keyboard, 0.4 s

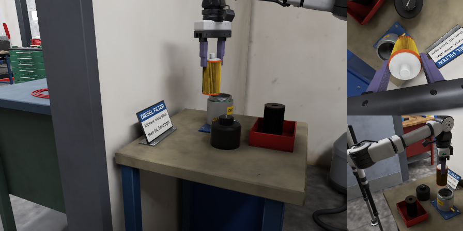R 117 96 863, 0 100 -1, -82 -1 -58, 55. Base. Camera 324, 0 30 96, 100 1 0

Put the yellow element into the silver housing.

> d32 f7 w38 x3
